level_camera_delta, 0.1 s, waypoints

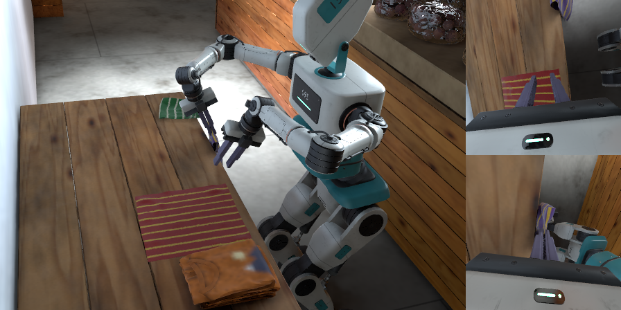R -22 1011 1767, 38 92 12, 87 -40 29, 3. L 21 955 1472, -41 89 19, 89 35 29, 36. Base. Camera 1864, 3 53 85, 100 -6 0

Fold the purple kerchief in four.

R468510489503500492501 L500500500500500502500 B500500500
